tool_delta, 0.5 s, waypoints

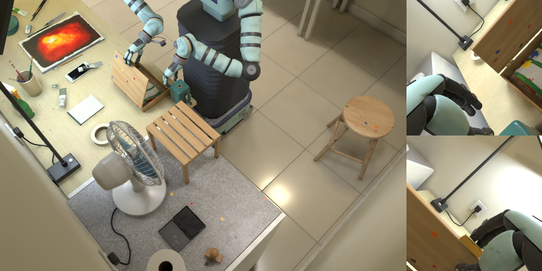R -341 1223 1105, -31 90 -30, -66 -43 -62, 28, tips 13 19 104, 17 60 105, 3 59 105. L -161 1255 1018, 0 100 0, 73 0 68, 28, tips 13 -19 104, 18 -59 105, 3 -60 105. Base. Camera 2171, -1 86 50, 100 1 0

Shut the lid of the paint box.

R501406531474500500500t500500500m500499500 L500500500500500500499t500499500i500500500m500500500 B500500500
